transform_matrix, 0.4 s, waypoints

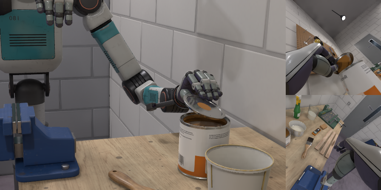R 623 46 323, 0 0 -100, 100 0 0, 93, tips 15 -10 122, 21 103 119, 4 105 123, -13 105 119, -28 101 98. L 629 361 142, 97 0 -23, -23 0 -97, 0, tips 16 -42 121, 21 -58 122, 5 -53 124, -12 -52 120, -28 -53 107. Camera 1456 -48 379, -92 29 -24, 30 95 2
right matrix: -0.001 1.000 -0.002 0.623 1.000 0.001 0.000 0.046 0.000 -0.002 -1.000 0.323; gripper: 0.093; thumb: 0.015 -0.010 0.122; index: 0.021 0.103 0.119; middle: 0.004 0.105 0.123; ring: -0.013 0.105 0.119; little: -0.028 0.101 0.098
left matrix: -0.004 -0.227 0.974 0.629 -1.000 0.004 -0.003 0.361 -0.003 -0.974 -0.227 0.142; gripper: 0.000; thumb: 0.016 -0.042 0.121; index: 0.021 -0.058 0.122; middle: 0.005 -0.053 0.124; ring: -0.012 -0.052 0.120; little: -0.028 -0.053 0.107

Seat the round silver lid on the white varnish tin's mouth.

right matrix: -0.002 1.000 -0.002 0.623 1.000 0.002 0.000 0.046 0.000 -0.002 -1.000 0.323
left matrix: -0.039 -0.188 0.981 0.633 -0.977 0.214 0.002 0.365 -0.210 -0.959 -0.192 0.139; thumb: 0.015 -0.055 0.116; index: 0.021 -0.051 0.120; middle: 0.004 -0.044 0.118
